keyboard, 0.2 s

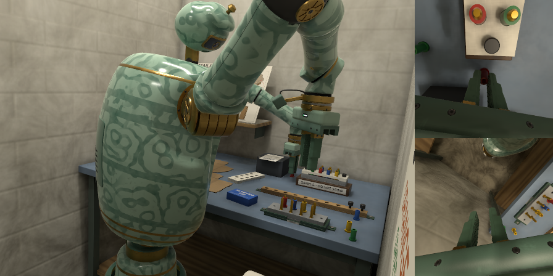R 239 173 713, -1 100 0, -29 0 96, 19. L 381 357 1318, 0 100 1, -67 1 -74, 12. Base. Camera 1203, 1 18 98, 100 -7 0

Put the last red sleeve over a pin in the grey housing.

L> r32 s1 e5 x12
